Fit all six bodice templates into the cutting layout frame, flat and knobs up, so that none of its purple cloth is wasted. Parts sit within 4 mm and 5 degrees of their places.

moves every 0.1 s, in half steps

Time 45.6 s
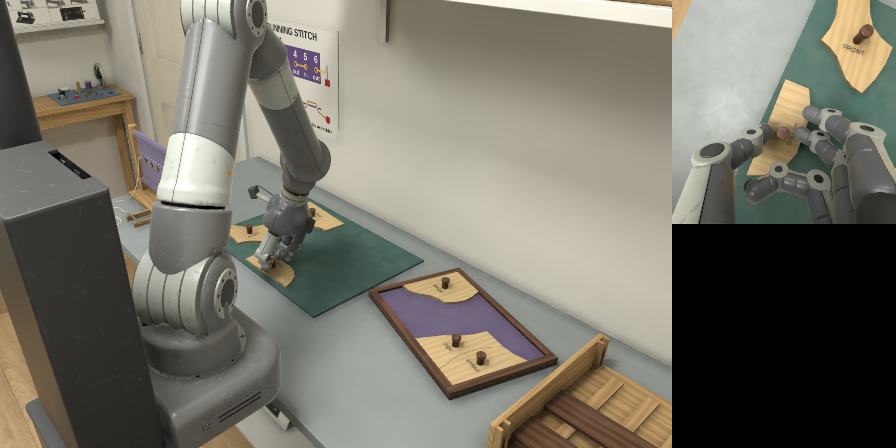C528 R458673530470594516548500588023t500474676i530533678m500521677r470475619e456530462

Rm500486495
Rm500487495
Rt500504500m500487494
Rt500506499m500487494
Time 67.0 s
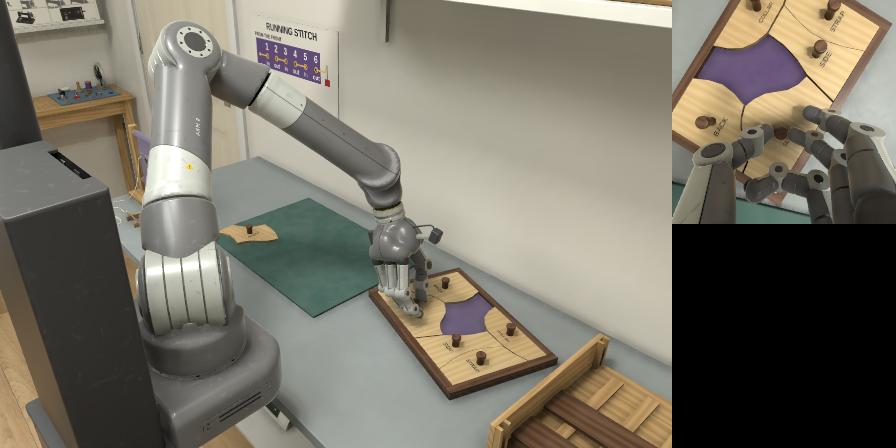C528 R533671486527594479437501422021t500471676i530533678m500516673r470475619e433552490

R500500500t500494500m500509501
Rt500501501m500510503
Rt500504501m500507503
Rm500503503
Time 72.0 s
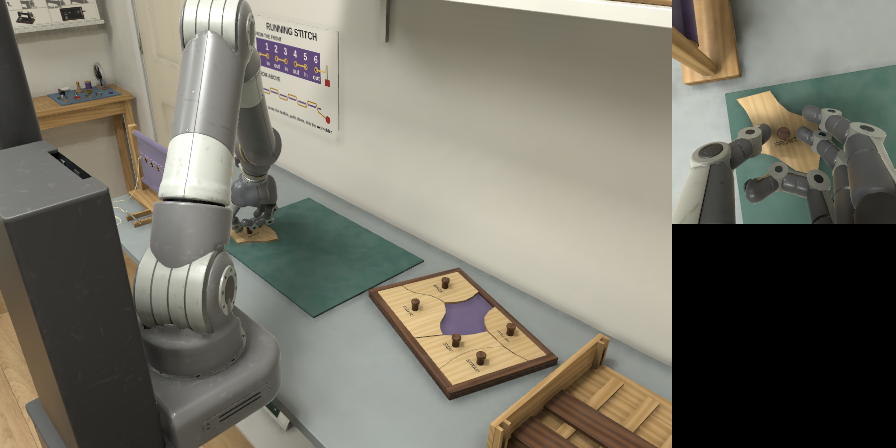C528 R438672570481591538589500545032t500471676i530533678m500527678r470475619e450538476

hold
hold
hold
Rt500508500m500490499
Rm500486496
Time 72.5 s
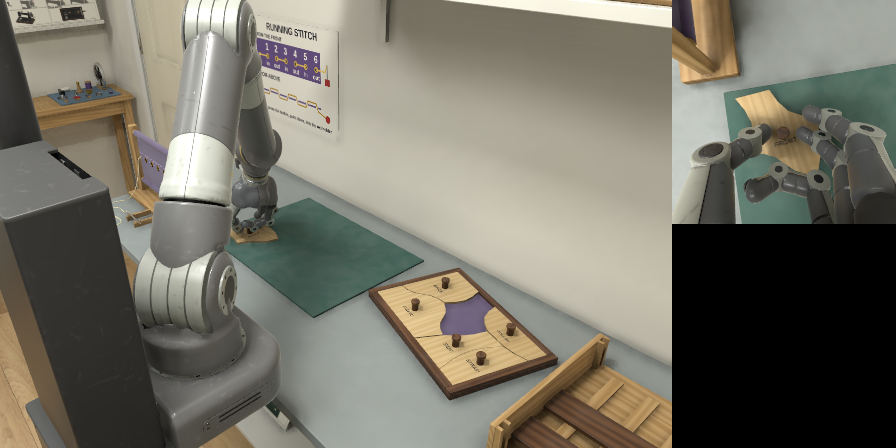C528 R439673570481590538589500545029t500473676i530533678m500525678r470475619e451538476

Rm500486495
Rm500486495
Rt500503500m500487494
Rt500505499m500487494
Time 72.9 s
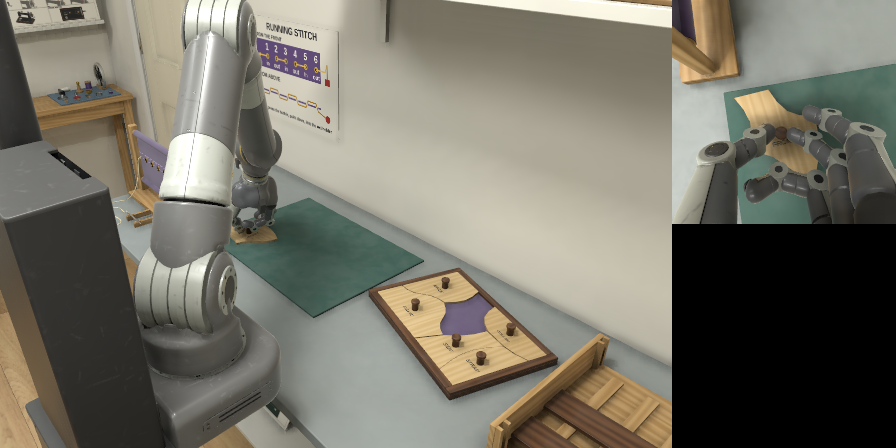C528 R439673570481590538589500545013t500477677i530533678m500513675r470475619e451538476

Rt500508499m500487494
Rt500511498
Rt500513496
Rt500515495
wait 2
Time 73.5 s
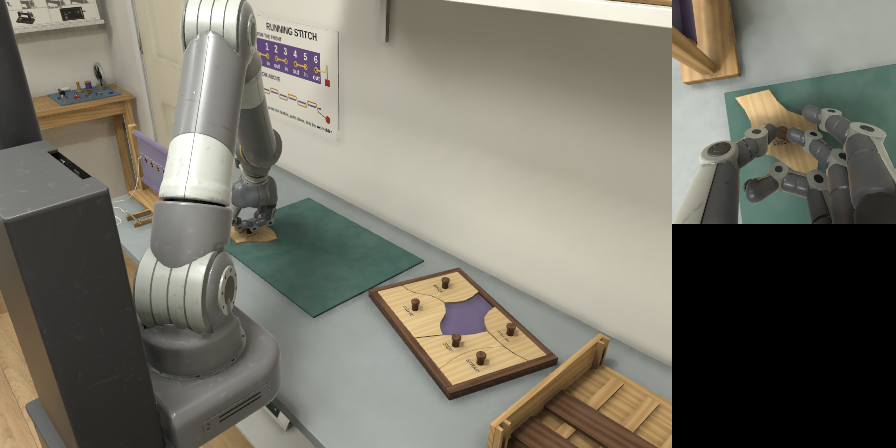C528 R439673570481590538589500545011t500479677i530533678m500513674r470475619e451538476

R500490500
R500478500
R500464500
R500460500
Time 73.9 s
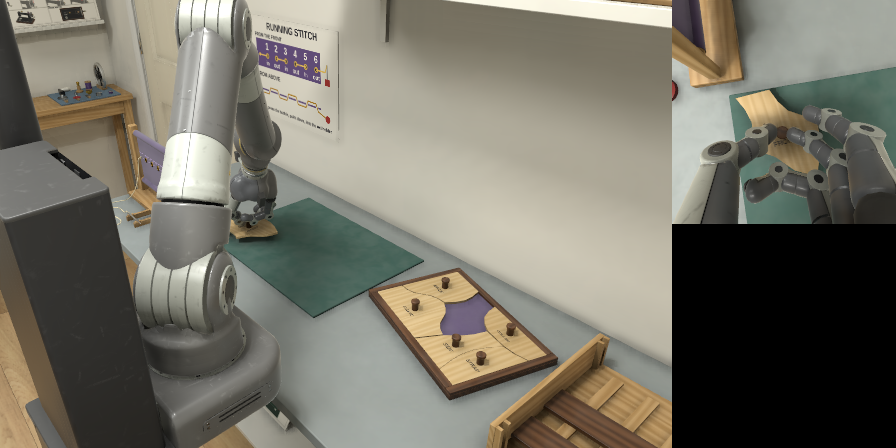C528 R439667570481590538589500545011t500479677i530533678m500514674r470475619e450536473

R500474500
R500490500
hold
hold
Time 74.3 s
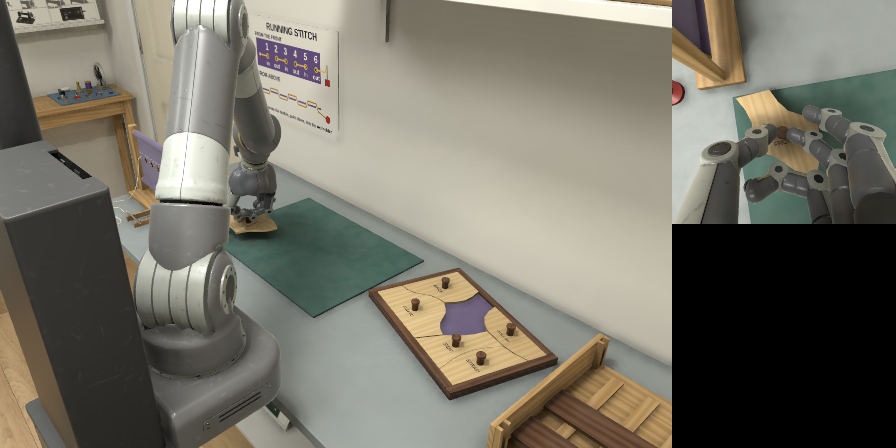C528 R439665570481590538589500545011t500479677i530533678m500514674r470475619e449535471

R507484493500504500500
R517470486500508500500
R539468469500518500500
R561476450500530500500
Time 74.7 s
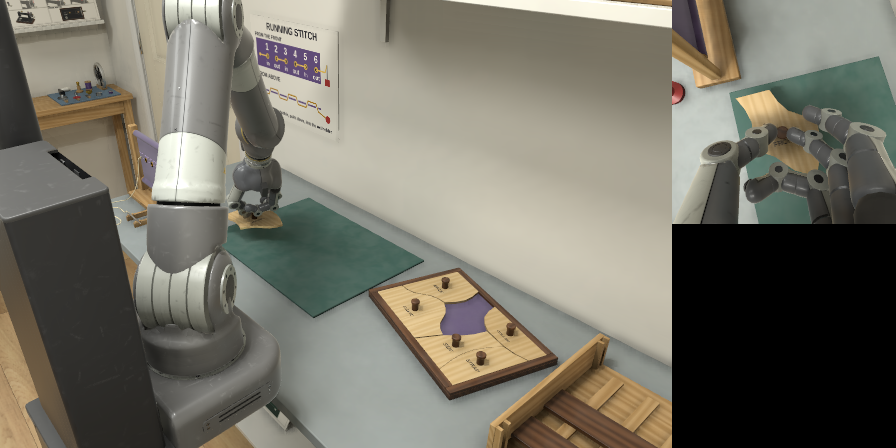C528 R445659565485590540594500535011t500479677i530533678m500514674r470475619e448531466

R580486436500538500500
R594494425500544500500
R600500422500548500500
R601500420499550501500
